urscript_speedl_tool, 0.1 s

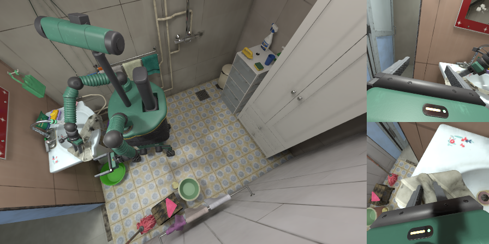R -853 1205 342, -20 88 -43, -91 0 42, 35. L -595 1069 186, -93 10 -35, -35 4 94, 110. Base. Camera 2070, 1 89 45, 100 -1 0

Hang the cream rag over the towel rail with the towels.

speedl(in_tool([-0.007, 0.000, -0.002, 0.00, 0.00, 0.00]), a=5) # right
rq_move(198) # right
speedl(in_tool([0.000, 0.000, 0.000, 0.00, 0.00, 0.00]), a=5) # left
rq_move(0) # left
set_base([0.000, 0.000, 0.00])
